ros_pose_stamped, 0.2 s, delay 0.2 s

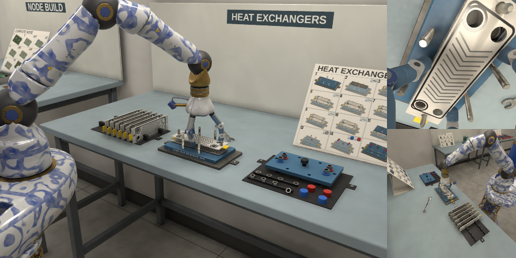R 385 -414 51, 1 0 -100, 92 -38 1, 97, tips 0 -36 148, 57 35 147, -57 35 147. Base. Camera -675 -660 496, 91 23 -35, 24 -97 -1
pose: {position: {x: 0.3848, y: -0.4142, z: 0.0514}, orientation: {x: 0.832, y: 0.555, z: 0.003, w: 0.002}}
gripper: {position: 0.0966}
thumb: {thumb_x: 0.0000, thumb_y: -0.0357, thumb_z: 0.1481}
index: {index_x: 0.0565, index_y: 0.0351, index_z: 0.1466}
middle: {middle_x: -0.0569, middle_y: 0.0349, middle_z: 0.1466}
base: {forward: 0.0000, left: 0.0000, turn_left: 0.000}

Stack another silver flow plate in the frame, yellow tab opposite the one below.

pose: {position: {x: 0.3843, y: -0.4138, z: 0.0409}, orientation: {x: 0.832, y: 0.554, z: 0.003, w: 0.003}}
gripper: {position: 0.0931}
thumb: {thumb_x: 0.0000, thumb_y: -0.0346, thumb_z: 0.1470}
index: {index_x: 0.0560, index_y: 0.0327, index_z: 0.1468}
middle: {middle_x: -0.0561, middle_y: 0.0322, middle_z: 0.1468}
